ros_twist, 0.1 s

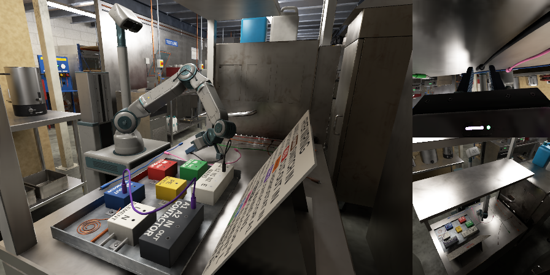R 410 17 17, -79 20 -58, -24 -97 -1, 31. Base. Camera 865 -839 356, -39 88 -28, 91 41 1

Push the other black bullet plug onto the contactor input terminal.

twist: {linear: {x: -0.001, y: 0.001, z: -0.005}, angular: {x: 0.00, y: 0.00, z: 0.00}}
gripper: {position: 0.031}
cmd_vel: {linear: {x: 0.000, y: 0.000}, angular: {z: 0.00}}
